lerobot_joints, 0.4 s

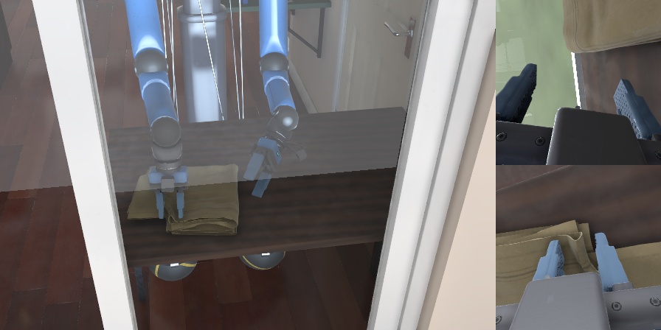R joints -4 42 49 -3 -78 12, 722 -178 64, 24 -3 -97, -12 -99 0, 40. L joints -6 14 81 41 -44 -137, 676 52 94, 71 -53 -47, -38 28 -88, 94. Torso joints 670. Base. Camera 1903 -175 1037, -81 14 -58, 17 99 0
{"right_j1.pos": -4.3, "right_j2.pos": 42.4, "right_j3.pos": 48.9, "right_j4.pos": -2.8, "right_j5.pos": -77.5, "right_j6.pos": 11.5, "right_grip.pos": 42, "left_j1.pos": -5.9, "left_j2.pos": 13.5, "left_j3.pos": 81.3, "left_j4.pos": 40.7, "left_j5.pos": -44.4, "left_j6.pos": -137.4, "left_grip.pos": 100, "t1.pos": 670.2, "forward.pos": 0.0, "left.pos": 0.0, "turn_left.pos": 0.0}

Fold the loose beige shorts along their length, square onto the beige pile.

{"right_j1.pos": -4.3, "right_j2.pos": 42.3, "right_j3.pos": 49.1, "right_j4.pos": -2.8, "right_j5.pos": -77.6, "right_j6.pos": 11.5, "right_grip.pos": 0, "left_j1.pos": -5.9, "left_j2.pos": 13.5, "left_j3.pos": 81.3, "left_j4.pos": 40.7, "left_j5.pos": -44.4, "left_j6.pos": -137.4, "left_grip.pos": 100, "t1.pos": 670.2, "forward.pos": 0.0, "left.pos": 0.0, "turn_left.pos": 0.0}
